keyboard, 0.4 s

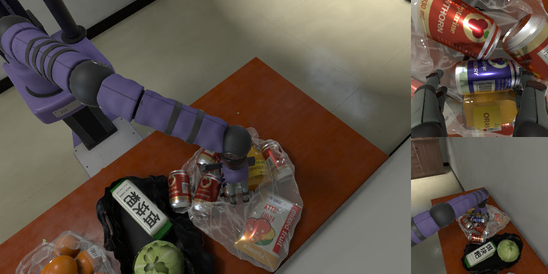R 10 848 319, -1 100 3, -14 -3 99, 126, tips 18 -74 147, 18 76 146, -18 74 147, -18 -74 147. Camera 1629, -8 87 48, 100 9 0

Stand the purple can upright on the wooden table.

> a5 f5 s9 k1 index 0 -1 0
